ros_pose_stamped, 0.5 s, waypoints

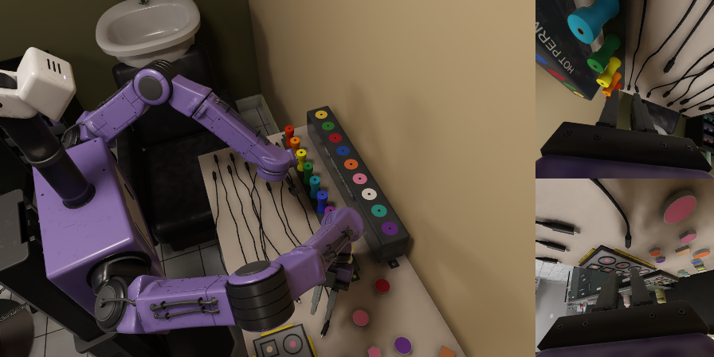R 426 -360 90, -53 -45 -72, 68 -74 -4, 24. L 560 74 122, 39 57 -72, -92 29 -27, 24. Base. Camera 240 -655 1006, 22 60 -77, 89 -45 -10
right_pose: {position: {x: 0.4260, y: -0.3596, z: 0.0896}, orientation: {x: 0.860, y: 0.343, z: -0.357, w: 0.120}}
right_gripper: {position: 0.0239}
left_pose: {position: {x: 0.5603, y: 0.0739, z: 0.1224}, orientation: {x: -0.586, y: 0.720, z: 0.106, w: 0.356}}
left_gripper: {position: 0.0236}
base: {forward: 0.0000, left: 0.0000, turn_left: 0.000}

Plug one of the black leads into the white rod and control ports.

right_pose: {position: {x: 0.4319, y: -0.3744, z: 0.0442}, orientation: {x: 0.874, y: 0.298, z: -0.364, w: 0.122}}
left_pose: {position: {x: 0.5059, y: 0.0880, z: 0.0434}, orientation: {x: -0.595, y: 0.707, z: 0.245, w: 0.294}}
